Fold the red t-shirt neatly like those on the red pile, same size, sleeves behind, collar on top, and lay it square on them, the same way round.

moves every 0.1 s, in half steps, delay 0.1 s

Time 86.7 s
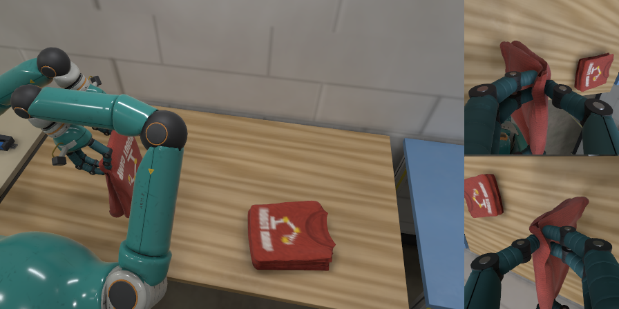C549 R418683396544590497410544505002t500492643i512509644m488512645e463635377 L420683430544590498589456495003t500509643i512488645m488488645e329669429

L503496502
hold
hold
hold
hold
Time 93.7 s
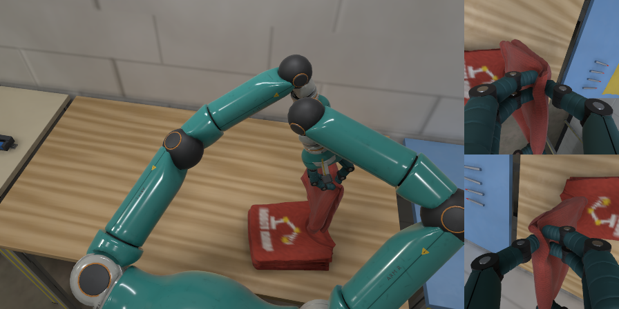C549 R559678378541591501409541496001t500492643i512508644m488512645e591638331 L558678412541591502591459505003t500509643i512488645m488488645e471659387

B500471500
B500473500
B500475500
B500477501
B500480501
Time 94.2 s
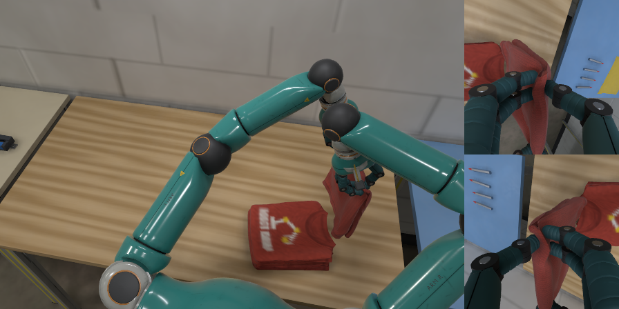C549 R574678374541591501409541496001t500492643i512508644m488512645e606638327 L572678409541591502591459505003t500509643i512488645m488488645e486659384

B500483500
B500485500
B500487500
B500490500
B500493500
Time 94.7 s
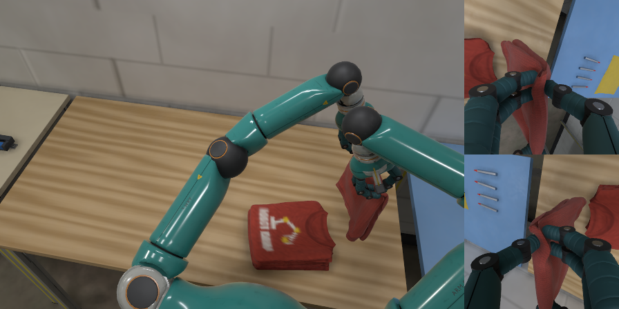C549 R583678372541591501409541495001t500492643i512508644m488512645e615638325 L581678406541591502591459505003t500509643i512488645m488488645e495659381

B500496500
hold
hold
hold
hold
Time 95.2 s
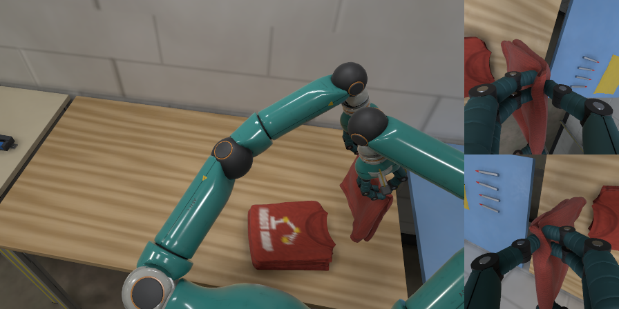C549 R585678372541591501409541495001t500492643i512508644m488512645e617638324 L583678406541591502591459505003t500509643i512488645m488488645e497659381

hold
hold
hold
hold
hold
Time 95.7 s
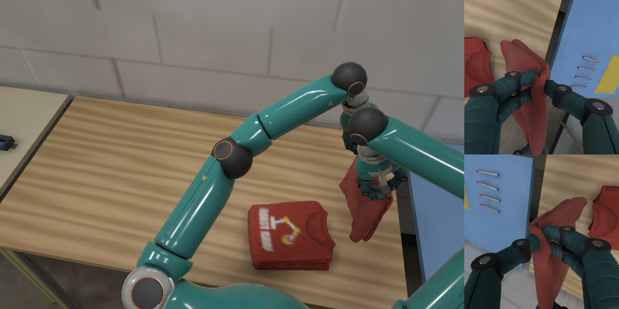C549 R585678372541591501409541495001t500492643i512508644m488512645e617638324 L583678406541591502591459505003t500509643i512488645m488488645e497659381

hold
hold
hold
hold
hold
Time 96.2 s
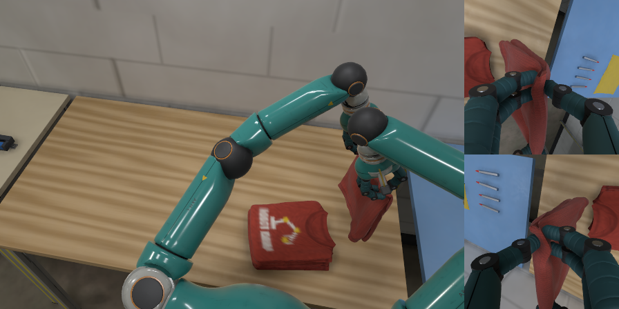C549 R585678372541591501409541495001t500492643i512508644m488512645e617638324 L583678406541591502591459505003t500509643i512488645m488488645e497659381

hold
hold
hold
R503510499 L503510499
R506522499501500498500 L507522497499500497500
R507528497500500496500 L508528498
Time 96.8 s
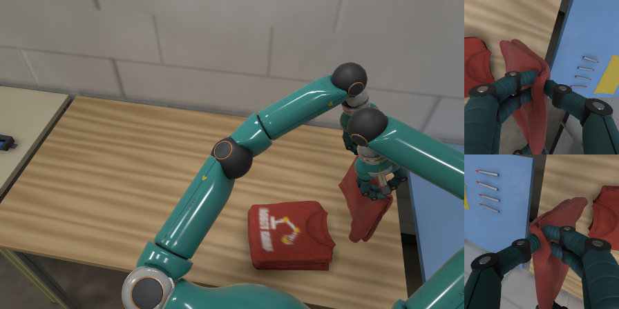C549 R585679372541591501409541495001t500492643i512508644m488512645e617638324 L583679406541591502591458505003t500509643i512488645m488488645e496659381

R506530499 L506530499499500497500
R504532498499500497500 L504532498
R502534497 L504534498500500496500
R499534497500500496500 L502536497
R497536498501500494500 L497538498500502496500
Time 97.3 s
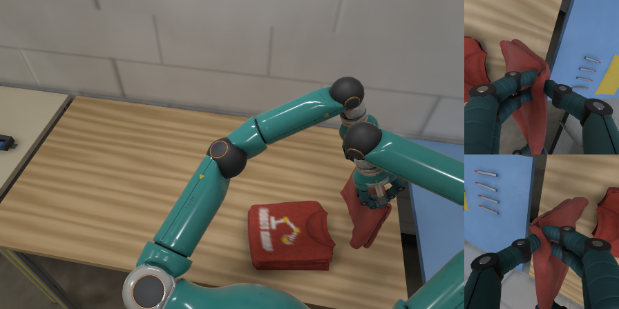C549 R586687371544590501410544495001t500492643i512508644m488512645e619641325 L585687405544590502590456504003t500509643i512488645m488488645e493665386

R488540497e491498511 L487538499501502494500
R478540498500500496500 L477540500500500493500
R468530499500500493500 L466532498
R461522499 L459524498499500494500
R454516498500500496500 L455516500
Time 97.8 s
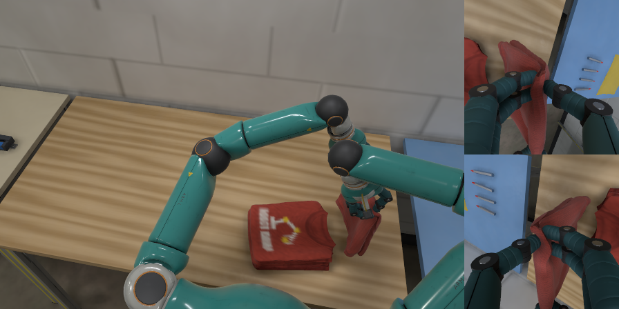C549 R582697371549587502413549496001t500492643i512508644m488512645e616640330 L581697404548588502588452504003t500509643i512488645m488488645e483672394

R450516497500500496500 L452516498500500496500m500519492
R450518497500500496500 L452516498499500494500
R454520498500500496500 L453522499499500494500
R458524500e455492526 L456524499i500518492
R459526498499500497500 L462526497499500497500
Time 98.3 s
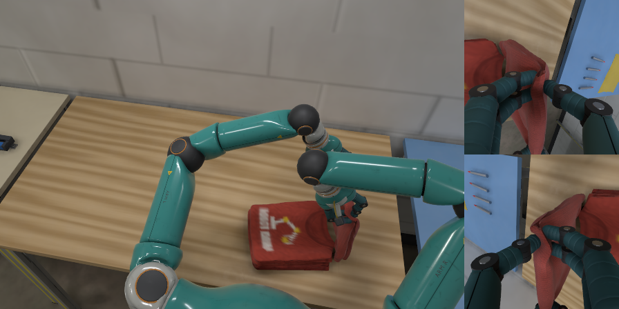C549 R568702370553585502415553496001t500492643i512508644m488512645e603638339 L567703404553585503585447504003t500509643i512488645m488488645e464679400

R462526497m500481492 L462528497499500497500
R463528498499500497500 L462528500499502497500
R465526499 L465526499499502497500
R468526499501500498500 L468526499499500497500
R471524498501500498500m500481491 L471524498
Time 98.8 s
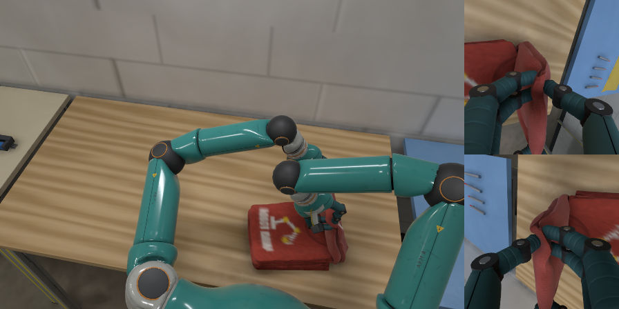C549 R559709370555584502417555496001t500492643i512508644m488512645e594638345 L558709404555583502583445504003t500509643i512489645m488488645e454684402

R471524498499500497500 L472522499499500497500
R475522499 L475522499
R478520498501500498500 L477522500
R481518500501500498500 L481518500501500498500
R484516499e477502507 L484516499
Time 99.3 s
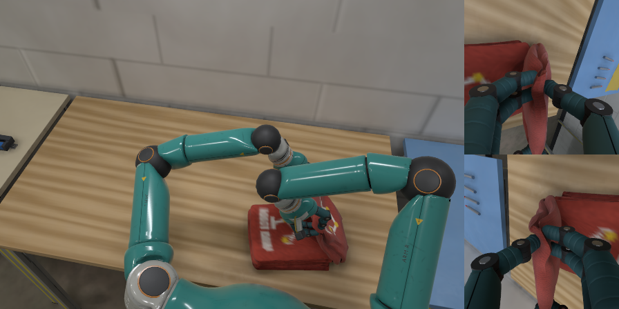C549 R552715369557582502418557496001t500491643i512508644m488512645e586640351 L550715403557582502582443504003t500509643i512489645m488488645e445688402

R491510499
L496502500
hold
R500500500
hold
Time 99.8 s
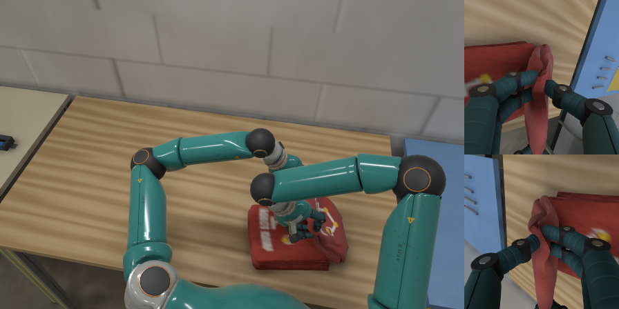C549 R550717369557582503418557496001t500491643i512508644m488512645e583640351 L548717403557582503582443503003t500509643i512489645m488488645e442690401

hold
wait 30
R493506500499500497500 L494506499
R485512498 L487514499499500497500
R478518498 L478518501
R477520500501500498500 L476520501499500497500
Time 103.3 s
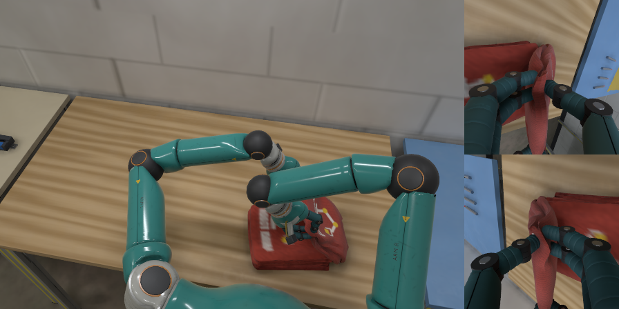C549 R548719369558581502419558496001t500491643i512508644m488511645e580641353 L546719403558581503581442504003t500509643i512489645m488488645e441691401

R475524499500500496500 L475524499499500497500
R471526498500500496500 L471524498500500496500
R468526499500500496500 L468526499500500496500
R466526498 L466528498500500496500
R466530498500500496500 L465530499500500496500
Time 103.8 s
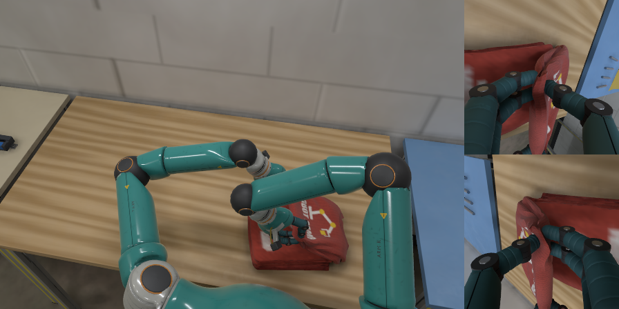C549 R540726369561579503421561496001t500491643i512508644m488511645e570645357 L538726403561579503579439504003t500509643i512489645m488488645e431695399

R466530498500500496500e449516510 L465530499499500494500
R465530499500500496500 L465530499499500494500
R463528498500500496500 L466528498500500496500
R466526498500500496500 L466526498500500496500
R469524497500500496500 L468522499500502496500
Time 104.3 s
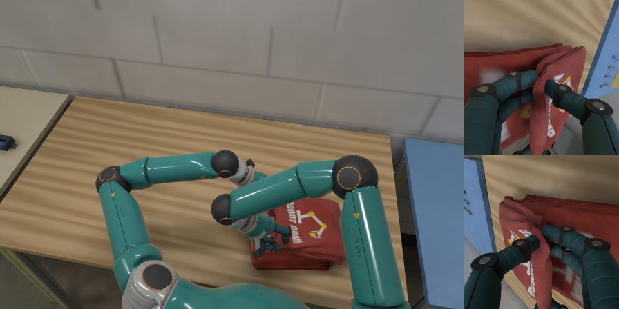C549 R530734368564576503424564497001t500492643i512508644m488511645e557650360 L529734402564577503577436504003t500509643i512489645m488488645e419700394

R471520498 L469520500
R472516499499500497500 L472518499499500497500
R477514500499500497500 L477514500
R479512499 L479510499499500497500
R488506500 L489506498
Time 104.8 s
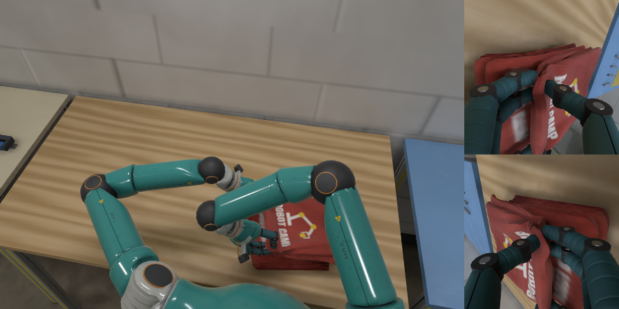C549 R523738368567574502426567497001t500491643i512508644m488511645e548656361 L522738402566575503575434503003t500509643i512489645m488488645e410702389

Lt500477487
R500500500 L500500500
hold
Li500518492
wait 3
R496500500501500498500 L497500501
R491502499 L493502500499500497500
R488504500499500497500 L488504500
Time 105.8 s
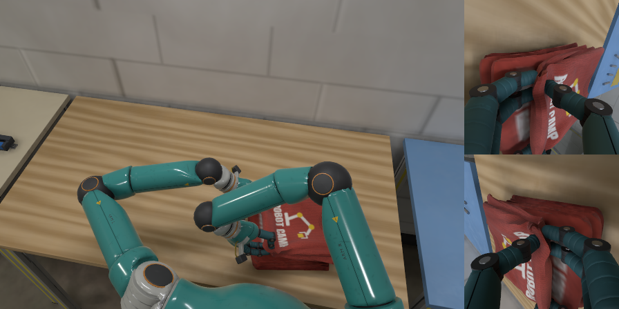C549 R522739368567574503426567497001t500491643i512508644m488511645e546657361 L520739402567574503574433503003t500509643i512489645m488488645e408702388

R488504500500500496500 L486504500499500497500
R486504500 L486504500500500496500
R486506500500500496500t500523487e478504493 L486506500
R484508499 L484508499500500496500
R484506499500500496500 L484506499500500496500
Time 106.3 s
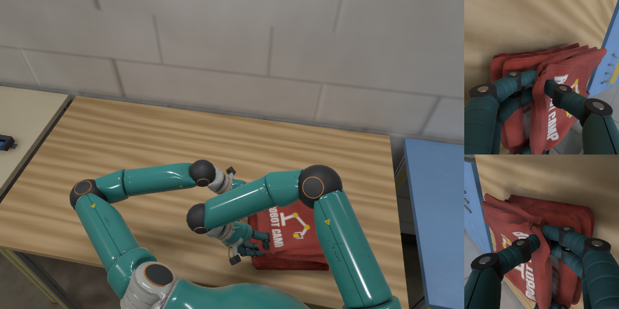C549 R518740368569572503428569497001t500491643i512508644m488511645e541659361 L517740402569572503572431503003t500509643i512489645m488488645e403702384

R487506499 L486506500500500496500
R488508500499500497500 L488506500
R491508499499500497500m500480491 L491508499499500497500
R491506499i500484492 L491506499499500497500
R494502499501500498500
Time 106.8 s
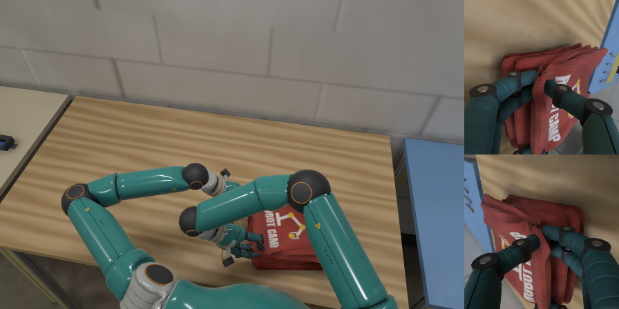C549 R515742368571570503430571497001t500491643i512508644m488511645e536662360 L514742402571570503570429503003t500509643i512489645m488488645e399702381

hold
hold
hold
hold
R497498501499500502500t500521488i500486493m500483492 L499498502501500503500t500480488i500516493m500517492
R497496501500500504500t500510495i500495498m500492497 L497494501t500491495i500507497m500508497
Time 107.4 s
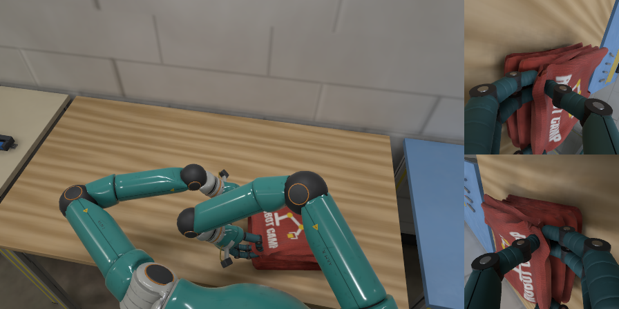C549 R514742368572569503431572497001t500491643i512508644m488511645e535662360 L513742402572570503570428503003t500509643i512489645m488488645e398702380

R496492500500500504500t500489501i500512502m500509501 L496492500500500504500t500512501i500490501m500490501
R494490499500500504500t500491502i500509502m500506501 L493492500500500504500t500510502i500493502m500493501
R488492500500500507500t500481502i500518502m500515501 L486490500499500506500t500519502i500483502m500484501e495480497
R481492500499500509500t500491502i500507501m500506501 L479490499499500509500t500510502i500493501m500493501
R472490499500500512500t500488500i500511500m500511500 L473490497500500512500t500512500i500489500m500489500
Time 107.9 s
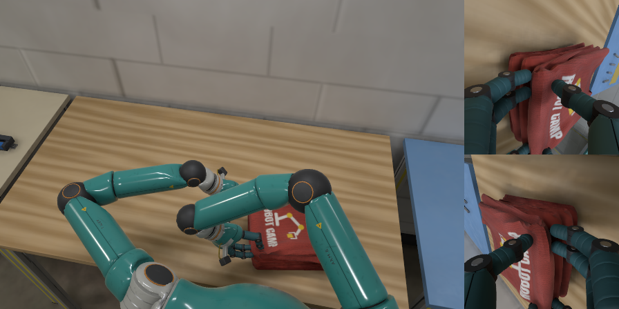C549 R512740368568574503427568497026t500478645i512521646m488521646e536661360 L510740402568573503573432503028t500523645i512478647m488478646e398699380

R468486499499500513500t500497500i500503500m500503500 L471488498499500513500t500503500i500496500m500496500
R468480499499500516500t500490500i500511500m500511500e503484495 L467482500498500518500t500510500i500489500m500489500
R468474499499500521500t500497500i500504500m500504500e513476494 L467472500501500522500t500503500i500496500m500496500
R469462500500500526500t500489500i500511500m500511500 L471462498500500526500t500511500i500489500m500489500
R475452499499500528500t500497500i500503500m500503500 L473452497499500528500t500503500i500496500m500497500
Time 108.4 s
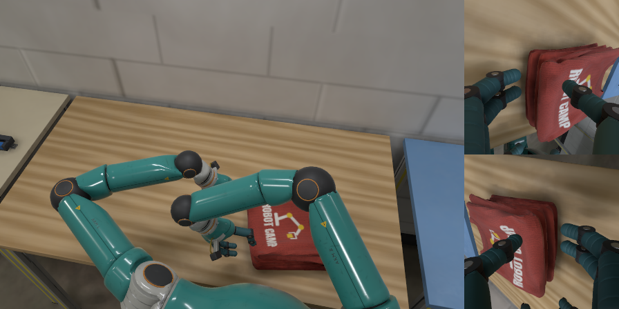C549 R503735367555583502417555496046t500468646i512531647m488531647e538657359 L501735402555583503583445503049t500534645i512468647m488467646e397692379

R482440498498500529500t500490500i500511500m500510500 L481440500498500529500t500511500i500489500m500489500
R487434499498500529500t500497500i500504500m500503500 L488434500497498531500t500503500i500497500m500496500
R493430500498500529500t500489500i500511500m500511500e559464492 L496430500498498529500t500511500i500489500m500489500
R497436501499500528500t500488500i500512500m500512500e559476497 L497434501499500528500t500510500i500490500m500490500
R500460500499500516500e538492503 L500460500
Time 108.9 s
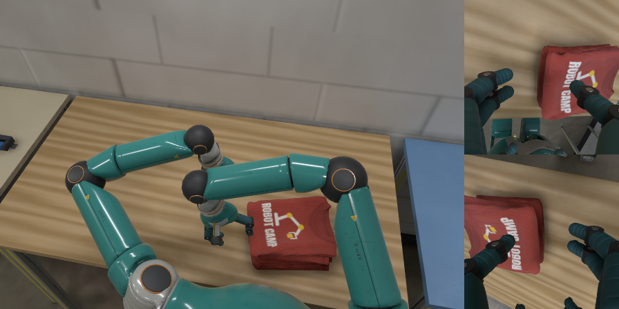C549 R498718367530595501405530496067t500457646i512542647m488541647e551648358 L497718401531595502595469504071t500545646i512456647m488456647e407685386

R500486500 L500488500500500507500
hold
hold
R518490497500502504500t500498500i500502500m500502500 L494496501500502500500t500501500i500499500m500499500
R535476496499502509500t500497500i500503500m500504500 L487494502499504502500t500503500i500497500m500497500
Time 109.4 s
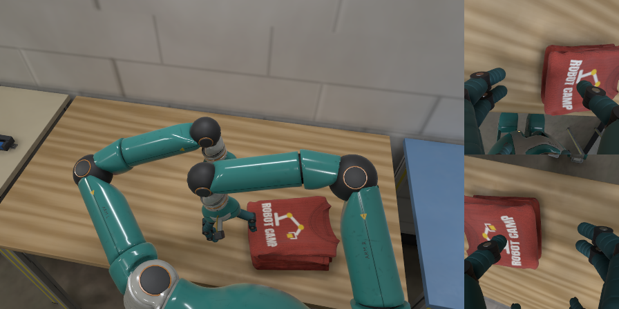C549 R498714367526597501403526496084t500449646i512550647m488550647e556647358 L496715401525597501597475504084t500551646i512450647m488450647e412682389

R545468495501502510500t500497500i500503500 L483494501500504504500
R551464494500504512500t500497500i500503500m500503500 L480494502501504506500t500503500i500497500m500497500
R558460494499506513500t500496500i500504500m500504500 L476492504501506506500t500503500i500497500m500497500
R564460492499506513500e588486477 L474490505500506504500t500503500i500497500m500497500
R571462492500504514500t500495500i500505500m500505500e595488469 L472490504501506506500t500503500i500496500m500496500
